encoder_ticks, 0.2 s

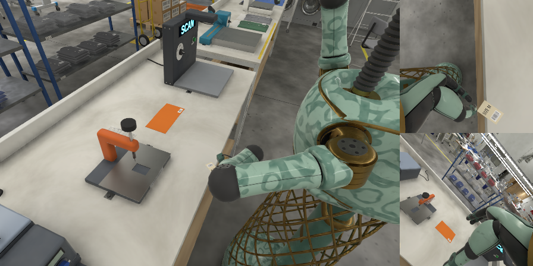R joints 157 9 85 47 112 110 -139, 344 -75 549, 0 0 -100, 100 0 0, 81, tips 13 -10 103, 18 89 104, 3 90 105. L joints 78 31 58 128 38 64 70, 314 55 27, 60 -54 -59, 39 -44 81, 1, tips 13 -29 103, 14 -48 103, 5 -37 62. Torso joints 775. Camera 257 555 659, 22 -71 -67, -93 -36 8
3836,2151,3020,2580,3324,3302,461,81,13,-10,103,18,89,104,3,90,105,2941,2396,2705,3506,2479,2780,2844,1,13,-29,103,14,-48,103,5,-37,62,775

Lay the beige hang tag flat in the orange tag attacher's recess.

3836,2148,3019,2573,3323,3303,457,81,13,-10,103,18,89,104,3,90,105,2785,2461,2692,3508,2123,2775,2993,0,14,-38,100,15,-40,100,5,-37,61,774
